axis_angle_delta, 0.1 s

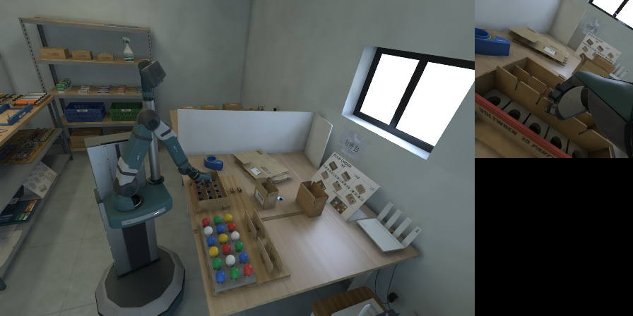R 6 451 855, -23 14 -96, 23 97 9, 0, tips 16 40 124, 24 54 125, 6 52 125. Base. Camera 1043 -107 1761, -68 53 -51, 56 82 10

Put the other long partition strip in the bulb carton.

position: 0.0 0.0 0.1; rotation: 0.64 -0.37 0.68 0.4; thumb: 0.1 1.5 -0.5; index: -0.1 -0.7 -0.2; middle: -0.1 -1.1 -0.6
base: 0.0 0.0 0.0
